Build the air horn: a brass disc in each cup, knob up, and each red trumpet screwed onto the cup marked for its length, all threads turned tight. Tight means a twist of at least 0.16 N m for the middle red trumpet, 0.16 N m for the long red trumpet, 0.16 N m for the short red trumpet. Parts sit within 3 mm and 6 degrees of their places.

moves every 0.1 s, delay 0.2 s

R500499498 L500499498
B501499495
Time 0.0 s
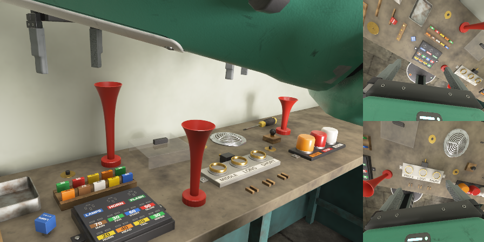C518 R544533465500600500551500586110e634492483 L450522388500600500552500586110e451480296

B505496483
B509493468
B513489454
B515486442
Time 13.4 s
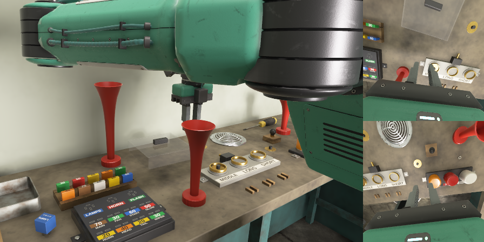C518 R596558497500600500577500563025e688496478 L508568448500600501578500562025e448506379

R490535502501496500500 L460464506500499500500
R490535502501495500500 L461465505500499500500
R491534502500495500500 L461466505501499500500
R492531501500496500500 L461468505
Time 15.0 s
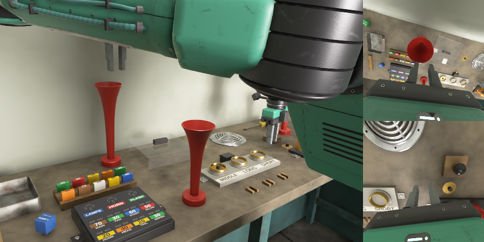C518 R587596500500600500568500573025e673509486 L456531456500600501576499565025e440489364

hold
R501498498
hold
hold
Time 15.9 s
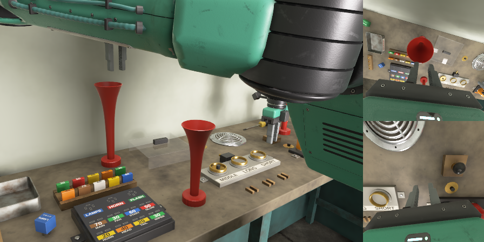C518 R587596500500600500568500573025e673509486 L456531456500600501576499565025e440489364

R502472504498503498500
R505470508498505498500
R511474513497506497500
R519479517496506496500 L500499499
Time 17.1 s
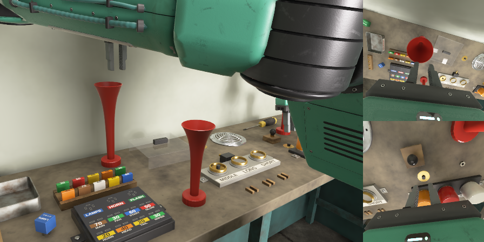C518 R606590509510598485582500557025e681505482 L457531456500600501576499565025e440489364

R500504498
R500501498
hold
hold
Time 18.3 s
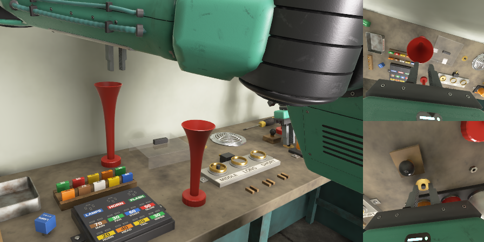C518 R607601509511598484582500557025e679509483 L456531456500600501576499565025e440489364

R500502499
hold
R500502499500501500475
hold
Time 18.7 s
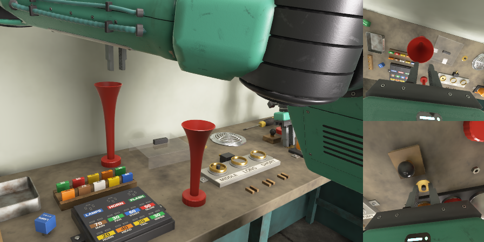C518 R607602509511598484582500557025e678510483 L456531456500600501576499565025e440489364

R500502499500500500500
R501502499
hold
hold
R500494500
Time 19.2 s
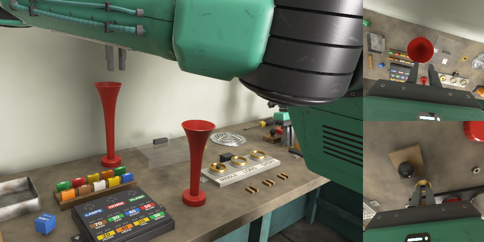C518 R607602509511598484583500556011e678510483 L456531456500600501576499565025e440489365

R500486500
R497477500
R495472499
R491470498500499500500
R486470497
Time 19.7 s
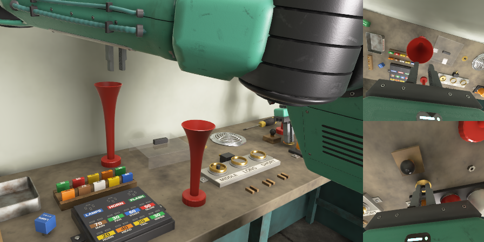C518 R606597509511598484583500556011e679508483 L456531456500600501576499565025e440489365

R476471493500498500500
R468474488500498500500e477492512
R460480481500498500500e472491514
R456487475500498500500
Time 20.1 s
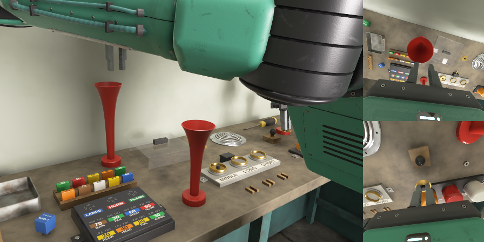C518 R600585507511598484582500558011e678505484 L456531456500600501576499565025e440489364

R458494466500498500500
R464499460500498500500
R470504457500498501500
R476508459500498501500
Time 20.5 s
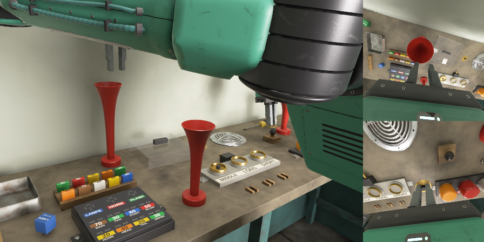C518 R583579497512598485580500560011e665503489 L456531456500600501576499565025e440489364

R480513464
R484516471500499500500e479509505
R488518478e482507504
R491517485499499500500
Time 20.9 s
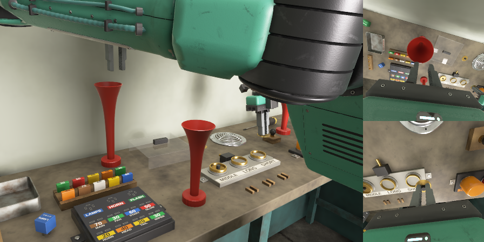C518 R572583479512598486578500562011e655506492 L456531456500600501576499565025e440489364

R495514491
R498510496
R500505498
R500501499501500501500
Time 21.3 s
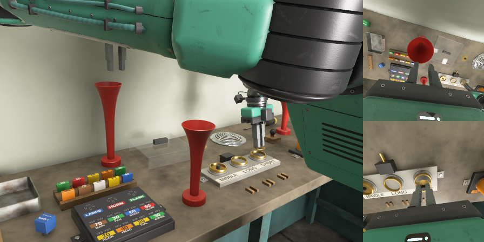C518 R568590472513598485577500563011e649509493 L456531456500600501576499565025e440489364

hold
R501499499500500500500
hold
R501501500
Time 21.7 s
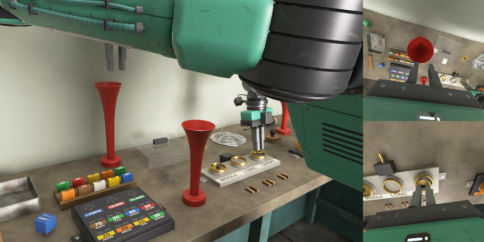C518 R568592472512598485577500563011e649510492 L456531456500600501576499565025e440489364

R501503500
R501504499
R501504499
R501504499
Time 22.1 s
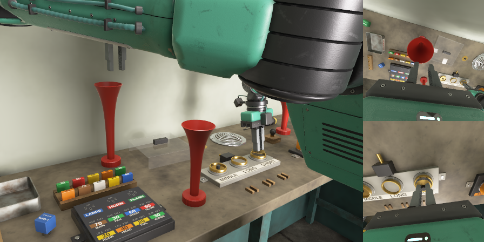C518 R568593472512598485577500563011e649510492 L456531456500600501576499565025e440489364

R501505499
R501504499
R501503499
R501502499
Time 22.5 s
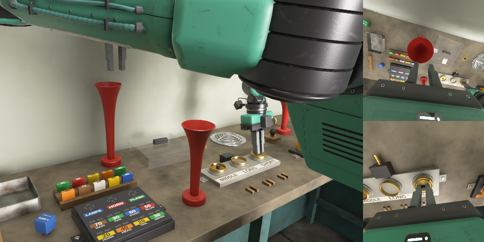C518 R568595472512598485577500563011e649512492 L456531456500600501576499565025e440489364

R500502499
hold
hold
hold
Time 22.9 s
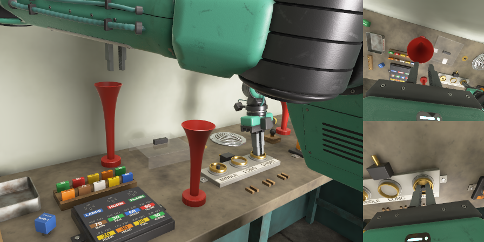C518 R568597472512598485577500563011e649512492 L456531456500600501576499565025e440489364

R501499499500500500510
R501499499500500500505
hold
hold
R499494500
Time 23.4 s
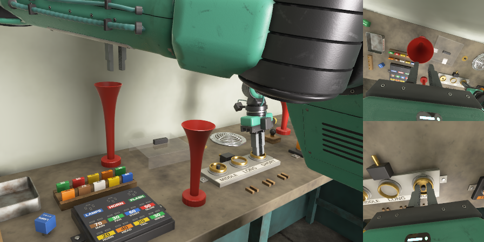C518 R569597472512598485577500563016e649512492 L456531456500600501576499565025e440489364

R497485501500501500500
R490476505501508501509
R480469511503518501500
R472467517504527501500
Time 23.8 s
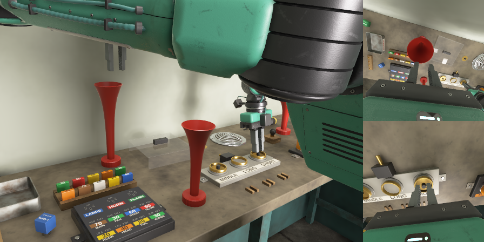C518 R567593473512598485578500562016e649511492 L456531456500600501576499565025e440489364

R467471520504531502500e482486504
R465480522505533502500e478490504 Le501498501
R465489522505533501500e474496503
R465497522505534500500
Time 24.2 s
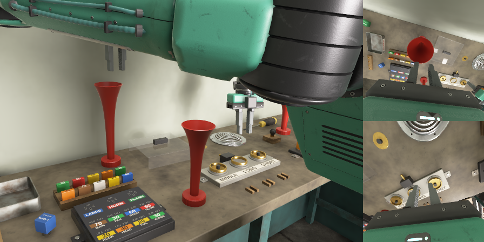C518 R555580480503599487597500525025e644506493 L456532456500600501576499565025e440489364

R465504523505534500500
R466510523505533500500
R467517522505532499500
R471521519504529499500
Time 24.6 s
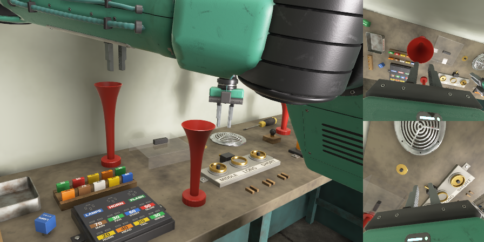C518 R539580490498600494597500475025e632505494 L456531456500600501576499565025e440488364

R477522515503524499500
R483522511503517499500
R489520508502510499500
R494517505501506500500
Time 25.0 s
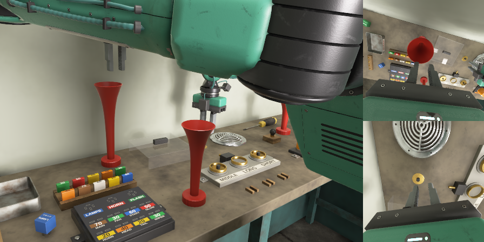C518 R526589497499600499579500439025e618510492 L456531456500600501576499565025e440488364

R497512502
R500507500 L501499499
R501503499
hold
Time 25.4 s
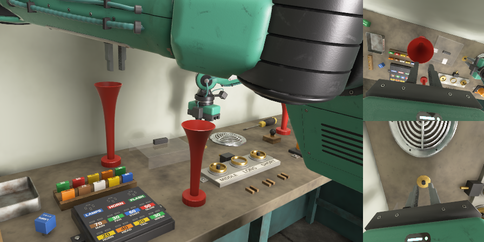C518 R523595499500600500574501433025e613514491 L456531456500600501576499565025e440488364

hold
R501503500
R501507500
R502509500
R502509500
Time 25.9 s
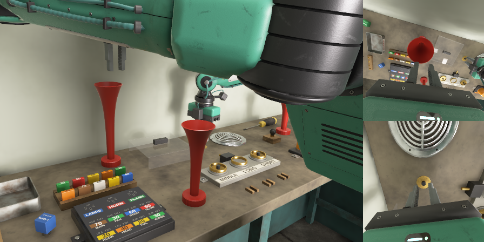C518 R523597499499600501575501433025e613515491 L456531456500600501576499565025e440488364

R502510500
R501509499
R501506499
R501504499
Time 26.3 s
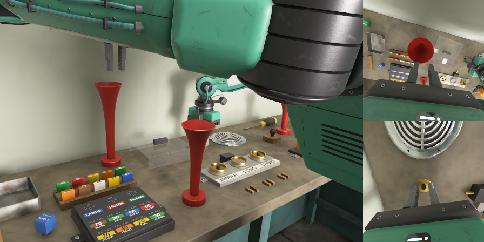C518 R524601500499600500575501433025e612517490 L456531456500600501576499565025e440488364

R501503499500500500475
hold
hold
R501503500
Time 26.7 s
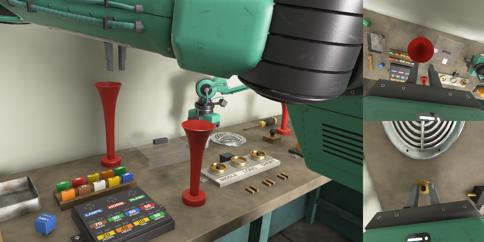C518 R524602500499600500575501433016e612518490 L456531456500600501576499565025e440488364

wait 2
R502496499
R502488498500499500500
R504476494500494500500
R507468488501487500500
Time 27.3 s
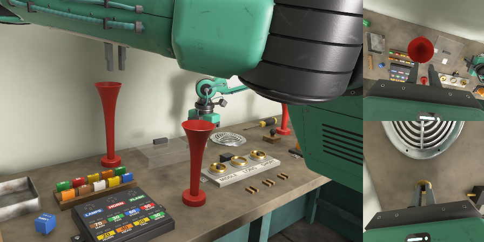C518 R524602499500600500575501433011e612518490 L456531456500600501576499565025e440488364

R511464481500479500500e514479504
R515462475500473500500e516477504
R518467469500470500500e518480504
R521474465500468499500
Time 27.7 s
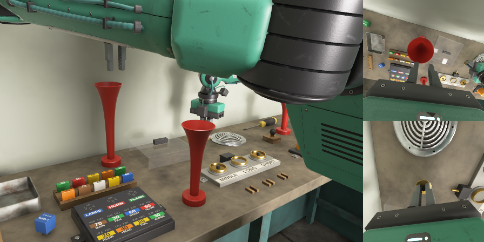C518 R527590495499600501586501449011e617511492 L456531456500600501576499565025e440488364

R524484461499466499500
R524492459499467499500
R524504458500469499500
R522510463500473500500
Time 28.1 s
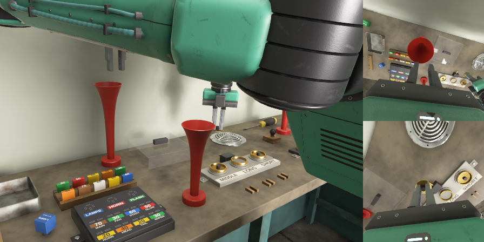C518 R536579481499600501600501494011e626503494 L456531456500600501576499565025e440489364

R519515468499477500500
R515517474499482500500e502506499
R511517481500488500500
R508516485500493500500
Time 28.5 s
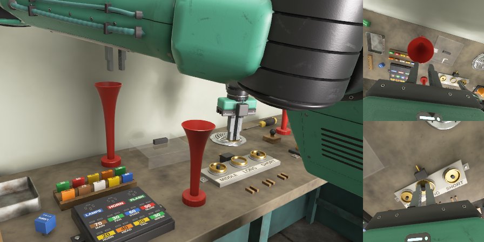C518 R546583465499600501594501535011e631505494 L456531456500600501576499565025e440489364

R506514491500497499500
R503509496
hold
hold
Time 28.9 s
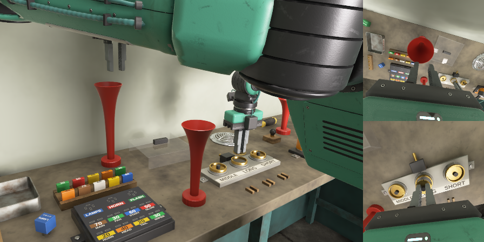C518 R550590459500600501588500547011e631508494 L456532456500600501576499565025e440487364

R500499499
hold
hold
R501501499
R501503499
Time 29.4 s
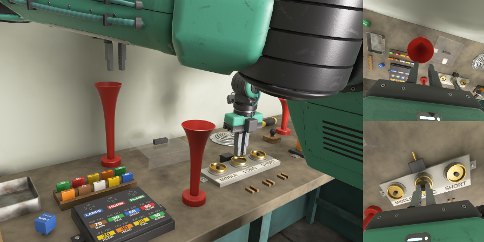C518 R550591459500600501588500547011e631508494 L456531456500600501576499565025e440487364

R501505499
R501505499
R501505499
R501505499
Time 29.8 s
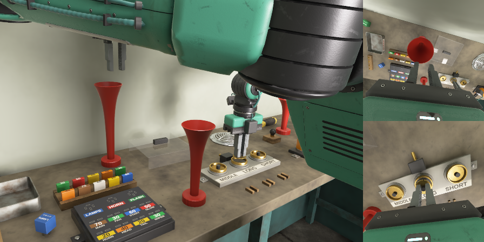C518 R550593459500600501588500547011e631509494 L456531456500600501576499565025e440487364

R501505499
R500504500
R500503500
R501503499
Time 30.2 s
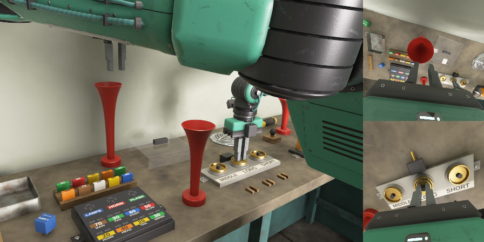C518 R550596459500600501588500547011e631511493 L456531456500600501576499565025e440487364

R501502499
R501501499
hold
R500500499
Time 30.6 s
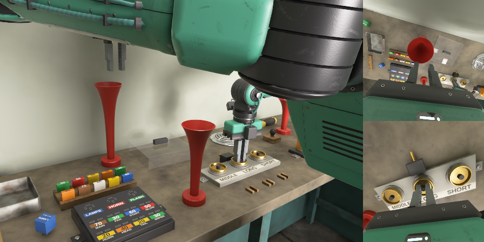C518 R550597459500600501588500547011e630512493 L456531456500600501576499565025e440487364

hold
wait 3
R501500499500500501510
R501500499500500501505
hold
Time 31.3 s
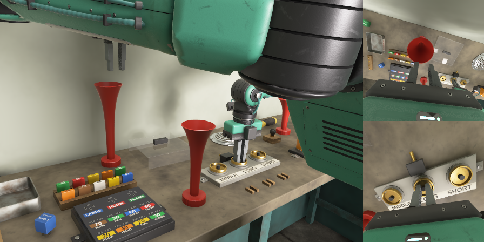C518 R550597459500600501588500547011e630512493 L456531456500600501576499565025e440487364

hold
R501494501
R503485503
R508474510500500500540
R516467519501501500540
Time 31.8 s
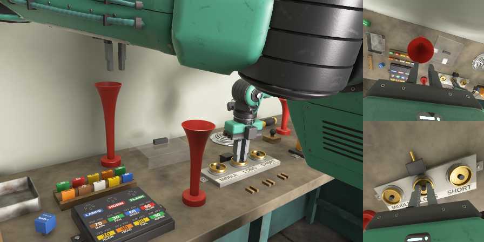C518 R550597459499600500588501547016e631511493 L456531456500600501576499565025e440487364

R523465528500502500540
R527469533500502500540
R529473537500503499540
R531476538500503499525
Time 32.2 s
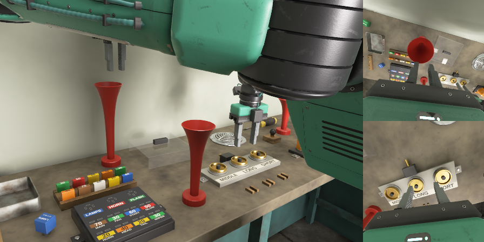C518 R556584467499600501589501545059e642504494 L456531456500600501576499565025e440487364

R531479538500503500500e535488491 Le502501503
R531480540501504500500e531489490
R532482540501504500500e530493489
R532484540500503499500
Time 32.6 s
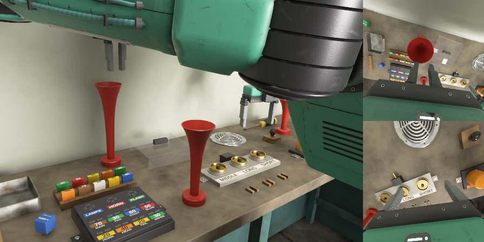C518 R569574484499600500591501542104e659498491 L456532456500600501576499565025e440487364

R532485539500503499500
R532483540501504500500
R531483539501504500500
R532482539500504499500
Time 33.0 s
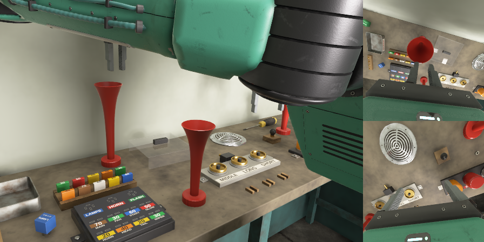C518 R582566503499600501593500537104e672496486 L456531456500600501576499565025e440488364

R532482538500503499500e509496495
R532482539501503500500e508493495
R531485539501503500500
R530489537500503500500
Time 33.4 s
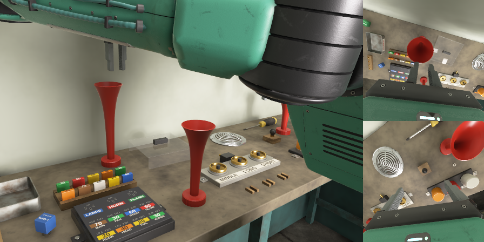C518 R595559520499600500595500532104e680495483 L456531456500600501576499565025e440487364

R529494535500503499500
R525501530
R520506524501501500500
R515510517
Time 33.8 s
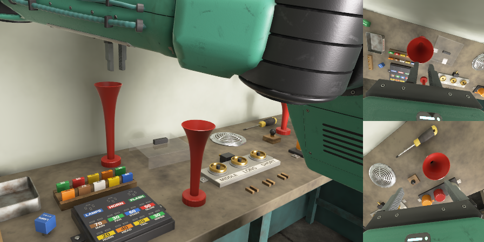C518 R607555538499600500596501528104e682494481 L456531456500600501576499565025e440487364

R510511511
R505510505
R501507501
hold
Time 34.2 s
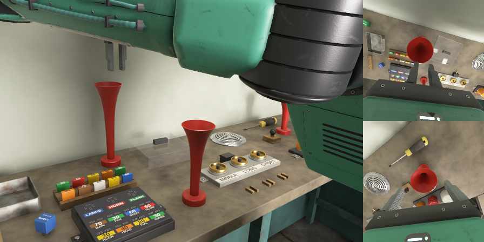C518 R614559547499600501596501527104e682496482 L456531456500600501576499565025e440487364

hold
hold
hold
hold
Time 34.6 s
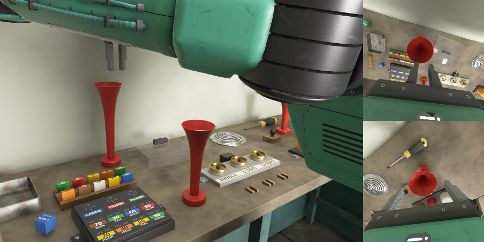C518 R614561548499600501596501527104e681496482 L456531456500600501576499565025e440487364

hold
R499498498
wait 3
R500504498
R499510498
R499514497
R499514497500500499500
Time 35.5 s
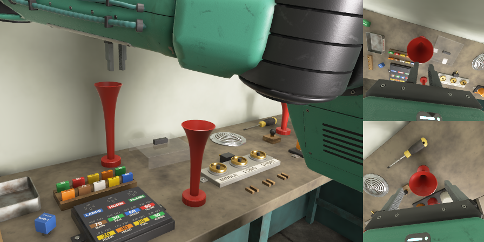C518 R614562547499600501596501527104e681497482 L456531456500600501576499565025e440487364

R500513498
R500511498
R500508498
R499506498e495500503
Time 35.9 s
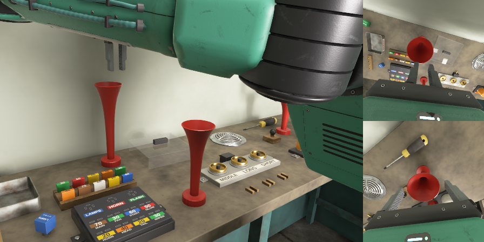C518 R614568547500600501596500527104e680499482 L456531456500600501576499565025e440487364

Re495498503 Le501504503
R500500499
hold
R500498499500500500467
